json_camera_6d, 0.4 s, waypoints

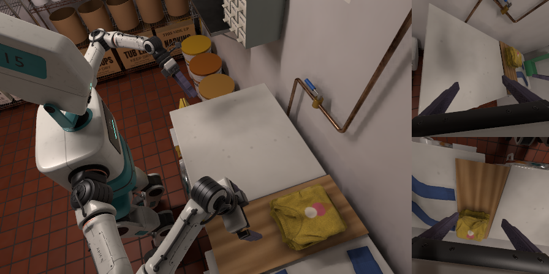R 125 231 730, 46 42 78, -30 -76 58, 128. L -61 -190 1077, 62 75 23, 18 15 -97, 128. Base. Camera 947, -11 -57 -82
{"right": {"position": [0.125, 0.231, 0.730], "rotation": [-0.837, 0.498, 0.228, -0.296, -0.761, 0.578], "gripper": 0.128}, "left": {"position": [-0.061, -0.190, 1.077], "rotation": [0.765, -0.642, 0.043, 0.183, 0.153, -0.971], "gripper": 0.128}, "base": [0.000, 0.000, 0.000]}

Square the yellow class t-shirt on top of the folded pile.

{"done": true}
